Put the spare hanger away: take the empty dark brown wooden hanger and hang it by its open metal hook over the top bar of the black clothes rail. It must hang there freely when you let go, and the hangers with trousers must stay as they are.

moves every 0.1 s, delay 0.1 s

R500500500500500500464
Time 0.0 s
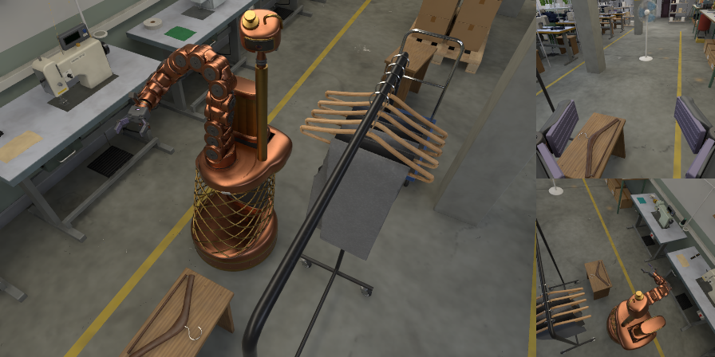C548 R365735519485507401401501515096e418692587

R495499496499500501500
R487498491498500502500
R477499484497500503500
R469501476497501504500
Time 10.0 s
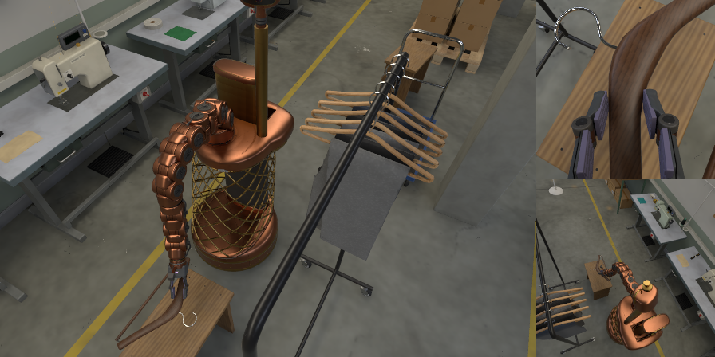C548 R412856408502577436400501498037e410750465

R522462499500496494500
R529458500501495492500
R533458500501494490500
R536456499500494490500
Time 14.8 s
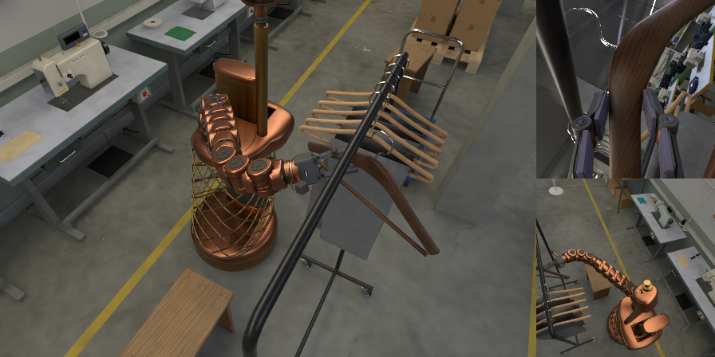C548 R553656408595470501528588461037e468690460

hold
R498499502500499500500
R496498505500498500500
R492496509500497499500
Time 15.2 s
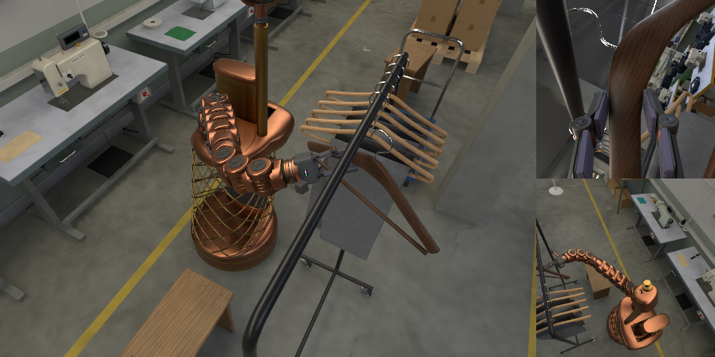C548 R552656409595470501528588461037e468689460

R490495512500496499500
R489497512500495500500
R489500512499495500500
R490503510499495500500
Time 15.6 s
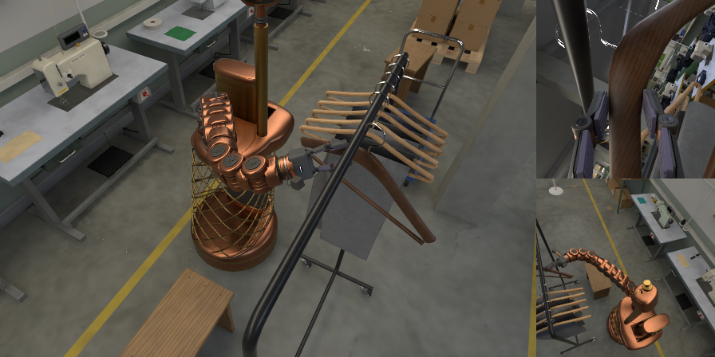C548 R548654413595469506531588464037e464686462

R491505507499496500500
R491507506499496500500
R492507506499496500500
R494508504500497500500
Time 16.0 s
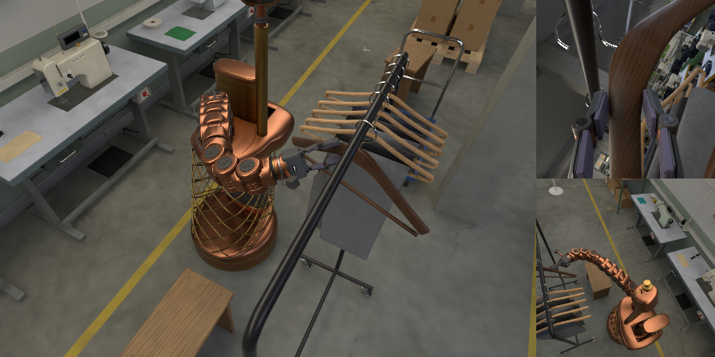C548 R544656417594468512534587465037e461685463

R496509503500498500500
R497509503500498500500
R498510502
R499509501
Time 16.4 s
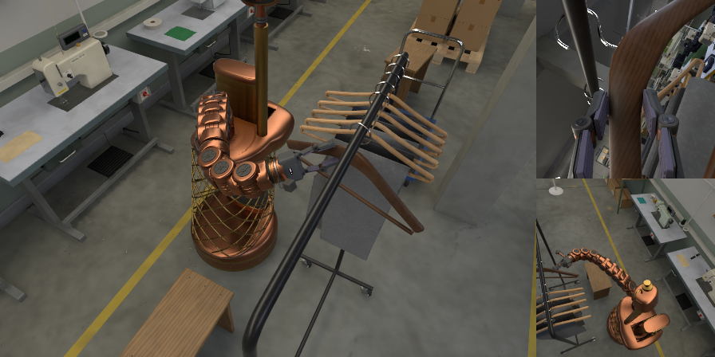C548 R542660418594468515535588466037e460686462

R500506501
R500504500
hold
hold
